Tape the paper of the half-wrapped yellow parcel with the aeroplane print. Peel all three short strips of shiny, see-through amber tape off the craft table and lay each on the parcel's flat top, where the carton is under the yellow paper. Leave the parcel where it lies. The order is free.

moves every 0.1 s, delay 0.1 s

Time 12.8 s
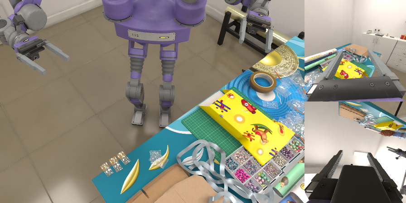C553 R427636386581507442557516581080e430570479 L585635406470507405406481528080e555556492

hold
R503503498499499502500
R508509494498498506495
R513515489496497511500
R517519486494495514496
R519522485494494516500
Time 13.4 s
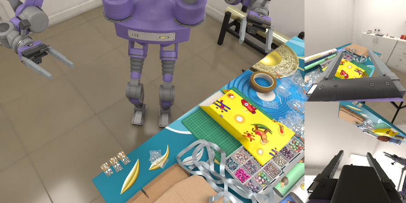C553 R430640384582512444553524582075e430571478 L585635406470507405406481528080e555556492

R520523484494494517497
R520523484494495516500
R519522484494495516496
R518522484494494517500
R518523484494494517497
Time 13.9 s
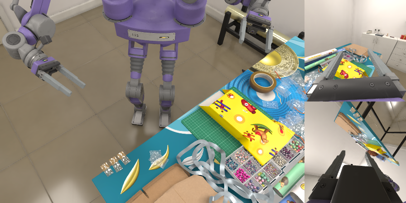C553 R442654374580533451530549582064e434573473 L585635406470507405406481528080e555556492

R519523484494495516500
R519522484494495516496
R518522484494495517500
R518522484494495517497
R516519486494495516500
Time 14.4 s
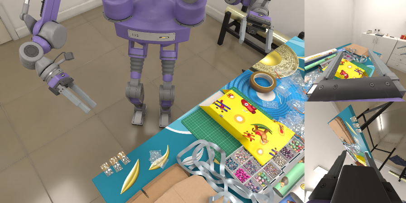C553 R452667365572552454503564577054e439575468 L585635406470507405406481528080e555556492

R512516488494494516496
R509514491494494517500
R507512492493495517497
R507510492493495516500
R507510492494495516500
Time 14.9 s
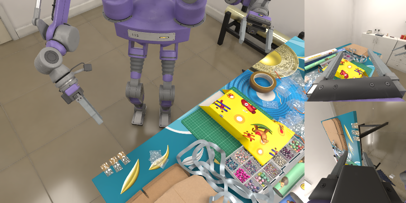C553 R458675359558567454473569567047e444575467 L585635406470507405406481528080e555556492

R507512491495496514500
R510515490497497509500
R513518488498498506500
R516521485498499504503
R517523484499499504500
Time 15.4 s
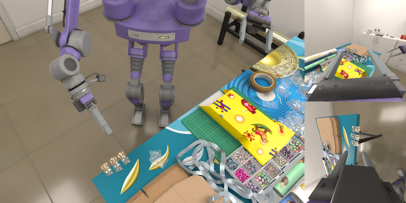C553 R464683353547574452456567560047e448577463 L585635406470507405406481528080e555556492

R515524485499499504496
R513522487499499503500
R509518490499499503500
R505511494499499503500
R502505498
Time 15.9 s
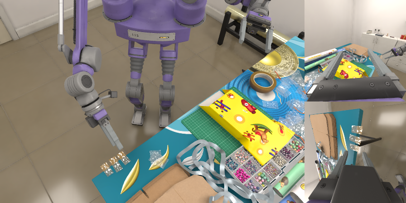C553 R471694346544576452451565558046e451586455 L585635406470507405406481528080e555556492

R501502500
hold
R500500499
hold
R500500500
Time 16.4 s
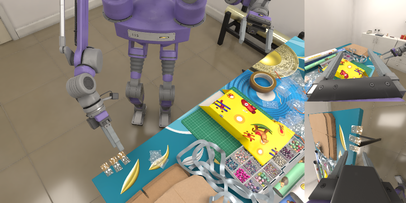C553 R471696345543576451450565557046e452587454 L585635406470507405406481528080e555556492

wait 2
R502504497
R504511493
R505514491
R504514491500499499500
R503510494
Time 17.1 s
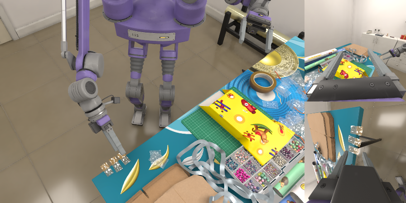C553 R473700343543576451450565557046e452590452 L585635406470507405406481528080e555556492

R501504497
hold
R500500500500500500460
R500500500500500500460
R500500500500500500460
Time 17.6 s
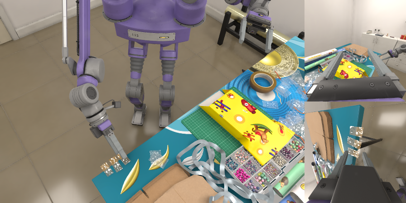C553 R474702341544576452450565557046e452593450 L585635406470507405406481528080e555556492

R500500500500500500466
R500500500
hold
R500504500500500501500
R501501499
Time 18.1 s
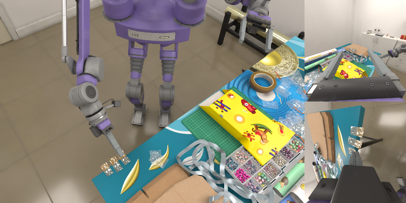C553 R474701341544575451450566556000e452593450 L585635407470507405406481528080e555556492

R502495498
R503488496
R505483495
R505482495
R504482495
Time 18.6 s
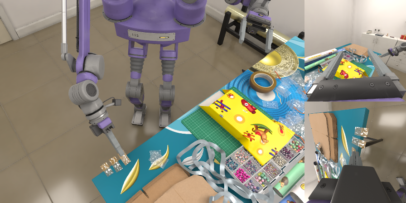C553 R475697340544576451449565557000e453591451 L585635406470507405406481528080e555556492

R502487497
R501494499
hold
hold
R502499501 L500501499500500499494
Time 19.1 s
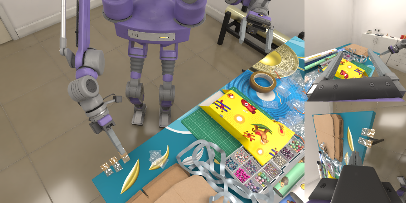C553 R476691338543576451449565557000e453588453 L585635406470507405406481528080e555556492

R508493504 L501505497502502497500
R517486508 L502511493504504494482
R527478513 L504517490507506491500
R534472517500501500500 L505521487509508488489
R539472519 L505523486509508487500
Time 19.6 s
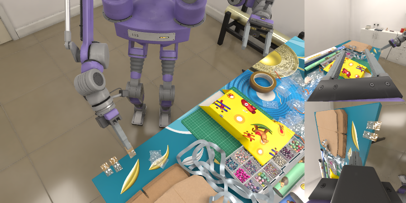C553 R483685342543576451449565557000e456583457 L586640403466516407406488532062e556556491

R541476520 L505523487509508487488
R542482520 L505523487509508486500
R544488521500501499500 L505523486509508486488
R545494522 L505522487509508487500
R546498522 L505520489510508487489
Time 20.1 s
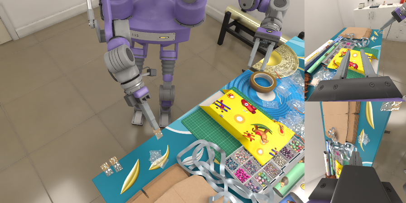C553 R506673353543576451451565557000e464572468 L588653396459540418412505546026e560558486

R546500522500501500500 L505517491510508487500
R546501522 L504515493509508487492
R546501522 L503514494509508487500
R546501522 L503514494509507487495
R546501523500501500500 L503516492507506489500
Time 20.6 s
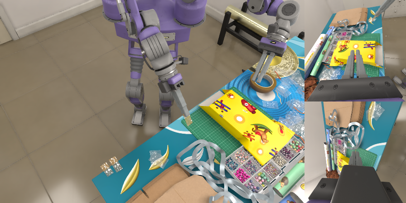C553 R532673365542576450451566558000e472570473 L591662391460564434423516562005e560559484

R546501522 L503519488505505492500
R546501522 L501523484504504494500
R546501522500501499500 L499526482503503495500
R544501521 L497523485503502496500
R541501520 L496517490502501497500
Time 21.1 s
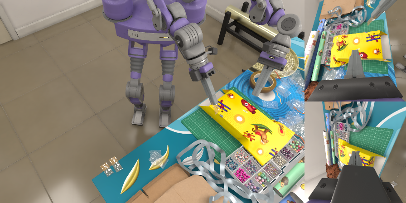C553 R558673377542575449453566559000e481571476 L591674384466576444432521570000e563563476

R537502517 L497509495501501498500
R533503513
R531504510
R530506508
R526507504
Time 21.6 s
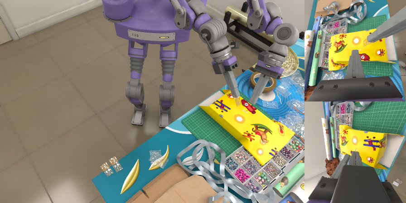C553 R578675386542575449453566559000e491574476 L590678381467578447434522572000e564565472

R520506502
R510503500500501500500
hold
hold
hold
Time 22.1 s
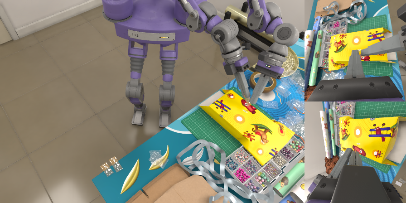C553 R587677387541575448454566559000e496578475 L590678381467578447434522572000e564565472

R499502500 L500501499
R498504500 L499503499
R498504500 L498505499
R498504499 L498505500
R498505499 L498504500
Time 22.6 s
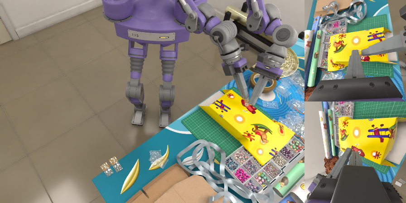C553 R586679387541575448454566559000e496578475 L590680380467578446434522572000e565566471

R498505500 L498504500
R498505501 L498505501
R498505502 L497505502
R498504503 L497504502
R498504503 L498504502
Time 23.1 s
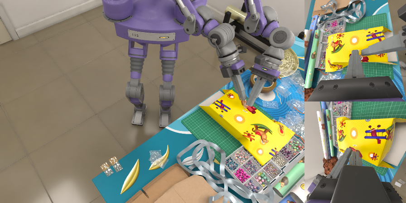C553 R585682387541575448454566559000e496579474 L588682381467578446434522572000e565567470

R498505503 L498505503
R498505502 L498505503
R498505502 L499505502
R499505501 L499505501
R500505500 L499504500
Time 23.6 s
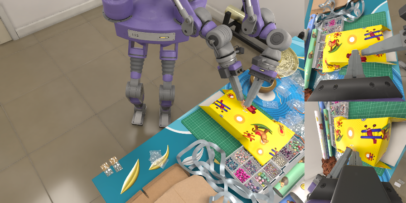C553 R584684389541575448454566559000e496579474 L588685382467578446434522572000e566567469

R500504500 L500504500
R500504500 L501505500
R500504500 L500505500
R500504500 L500504500
R500500500 L500500500
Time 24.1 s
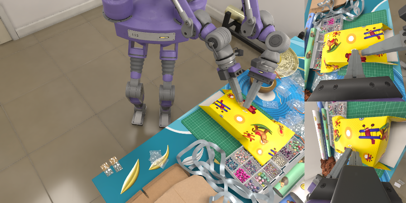C553 R584686389541575448454566559000e497580473 L587687382467578446434522572000e567569468

hold
hold
hold
hold
hold
L500501500
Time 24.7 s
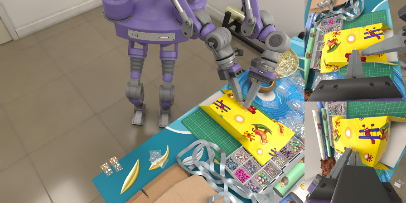C553 R584686389541575448454566559000e497580473 L588687382467578446434522572000e567568468

L500502500
R500500500500500500514 L500504500
R500500500500500500508 L500504500
hold
hold
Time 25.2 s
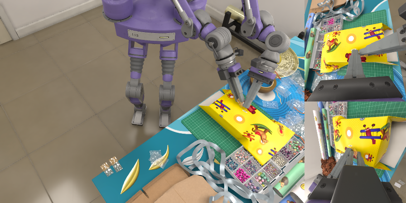C553 R584686389541575448454566559010e497580473 L587687382467577446434522572000e567569468

hold
hold
R500500500
R498500503
R495500506
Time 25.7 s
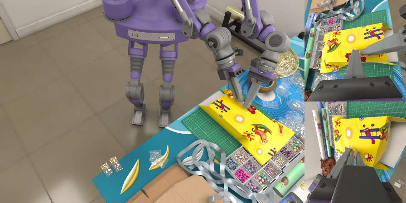C553 R584686389541575448454566559006e497580473 L587687382467577446434521572000e567569468

R493500509
R492500510
R491500510
R492500510
R496500506
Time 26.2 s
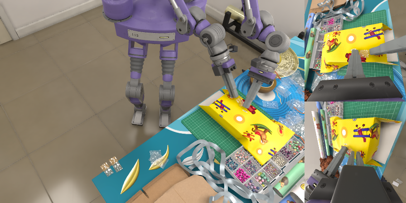C553 R579686395541575448454566559006e495577475 L587687382467577446434522572000e567569468

R499500502
hold
hold
R491494497500500500505 L499499501
R479487494500500500510 L498495503
R467482490 L493495508
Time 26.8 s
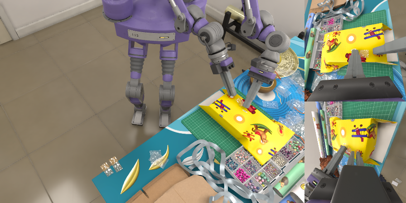C553 R577685395541575448454566559006e493575476 L587687383467578446434521572000e567568468

R459481486500500500515 L489498512
R455487483 L491502510500499500500
R453494481 L496505505
R453500480500501500500 L499507502
R453504479500501500505 L500506501
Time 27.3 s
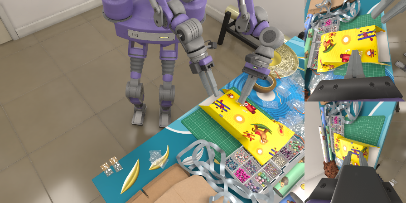C553 R555677387541575449454566559023e480568479 L584687387467578446433522571000e565566470

R453505479
R453505478500501501500 L500503499
R453506478 L500493496
R454506478500501500505 L499482491
R453505478 L497480483
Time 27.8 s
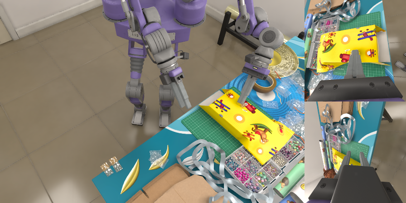C553 R528680376540575448454566560028e471568476 L584686387467578446433521571000e564566471

R453504479499501500503 L496484476
R453505479500502501500 L496490476
R454505479 L497494481
R453505479500501500500 L499497490
R453505479500501500506
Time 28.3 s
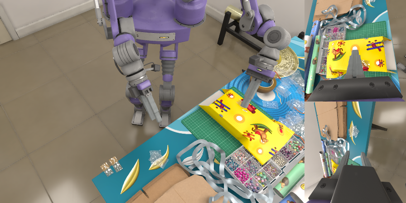C553 R502682364539575447455566561036e463571471 L582678376467578447433521572000e561565471

R453505478 L500499500
R454505479500501500504
R460506481500502500500
R466506483
R472508484
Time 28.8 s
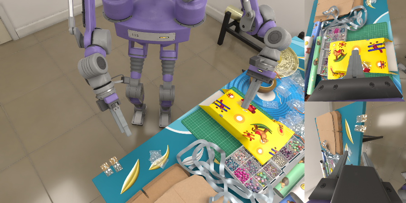C553 R477685352538575447457566562046e455576464 L582678375467578446433521571000e561565471

R476511483
R480515482
R486518482
R494517486
R500514491
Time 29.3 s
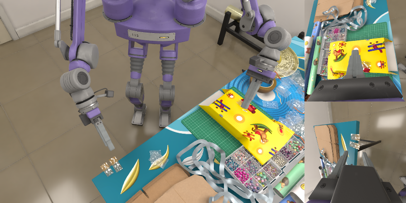C553 R464692343538575446457566562046e450585456 L582678375467578446433521571000e561565471

R502509495
R501504498
hold
hold
hold
R503506495
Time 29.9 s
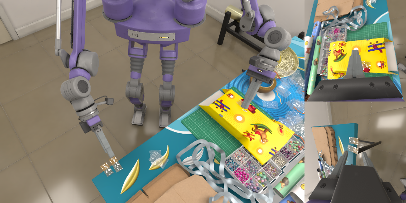C553 R464696340538575446457566562046e450589453 L582678375467578446433521571000e561565471

R506512491
R507514491
R505512492
R503507495
hold
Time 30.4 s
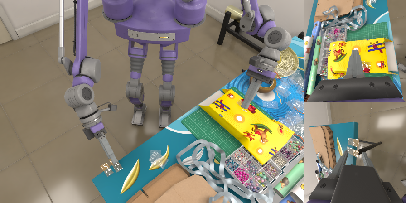C553 R467702336538575446457566562046e451594449 L582678375467578446433521571000e561565471

hold
R500500500499500500460
R500500500499500500460
R500500500500500500460
R500500500500500500461
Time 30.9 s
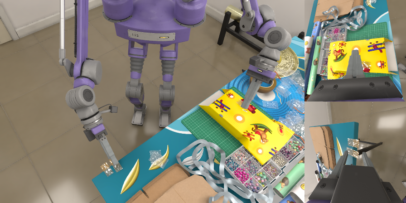C553 R467703336538575446457566561039e451595449 L582678375467578446433521571000e561565471

hold
hold
R500505500501500501500
hold
R500504501
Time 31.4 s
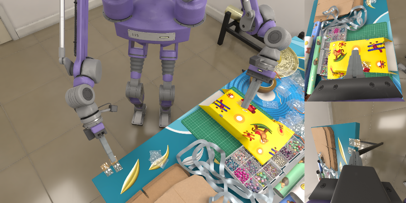C553 R467701336538574445458567561000e451594449 L582678375467578446433521571000e561565471

R500499499
R502493498
R503484496
R504479494
R504478495
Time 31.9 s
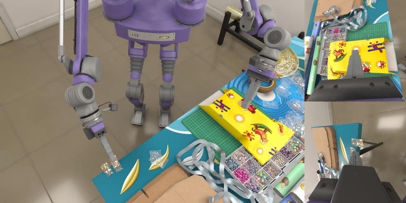C553 R468698335537575445457566562000e451592450 L582678375467578446433521571000e561565471

R503481496
R502489498
hold
hold
hold
